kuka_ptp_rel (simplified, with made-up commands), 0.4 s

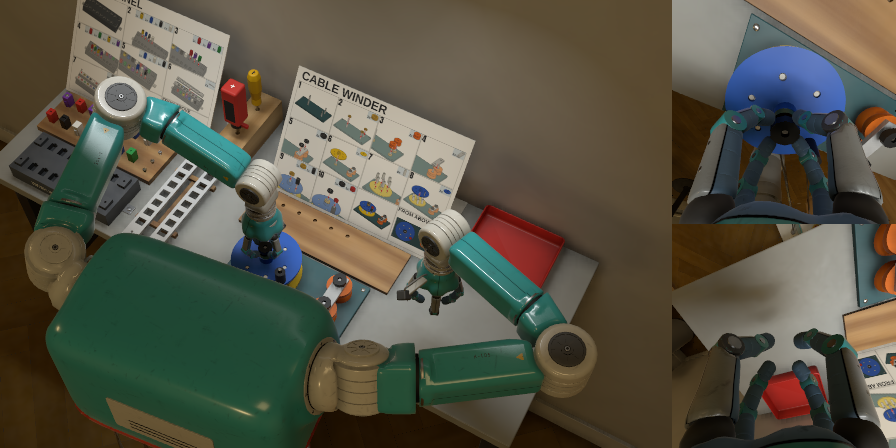R joints 59 84 -51 133 95 -90 46, 332 -320 185, 0 -1 -100, 95 30 -1, 30, tips 0 -22 123, 22 0 123, 0 22 123, -22 0 123. L joints 96 33 -92 110 -87 70 69, 358 49 117, -1 0 -100, 90 -44 -1, 29, tips 0 21 124, 21 0 123, 0 -21 123, -20 0 123. Torso joints 448. Base. Camera -544 -460 1675, 53 21 -82, 37 -93 1

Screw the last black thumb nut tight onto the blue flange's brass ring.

R: GRIP(30.0)
L: PTP_REL {A1 -0.25, A2 0.05, A3 0.24, A4 -0.12, A5 -0.04, A6 0.16, A7 -5.95}
L: GRIP(9.6)
L: SET_thumb({thumb_x 0.0, thumb_y -7.0, thumb_z -3.4})
L: SET_index({index_x -7.8, index_y 0.0, index_z -4.0})
L: SET_middle({middle_x 0.0, middle_y 8.4, middle_z -4.1})
L: SET_ring({ring_x 9.2, ring_y 0.0, ring_z -4.5})
